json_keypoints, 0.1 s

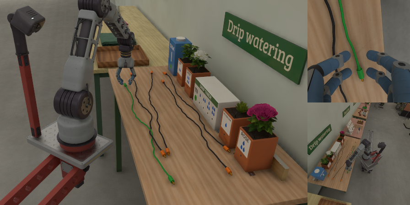R 801 89 54, -4 -2 -100, -59 80 1, 28, tips 18 -22 147, 18 22 146, -18 22 146, -18 -22 146. Base. Camera -492 -859 777, 76 45 -47, 52 -85 4
{"arm": {"points": [805.1, 91.4, 174.0, 814.7, 69.7, 54.0, 786.4, 108.2, 54.2], "thumb": [18.4, -21.9, 146.8], "index": [18.4, 21.9, 146.3], "middle": [-18.4, 21.9, 146.3], "ring": [-18.4, -21.9, 146.3]}, "base": [0.0, 0.0, 0.000]}

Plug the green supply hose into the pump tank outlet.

{"arm": {"points": [824.0, 104.2, 161.0, 834.5, 83.1, 41.0, 804.6, 120.1, 41.2], "thumb": [18.4, -21.8, 146.6], "index": [18.4, 22.2, 146.0], "middle": [-18.4, 22.2, 146.0], "ring": [-18.4, -22.2, 146.0]}, "base": [-0.2, -0.2, 0.000]}
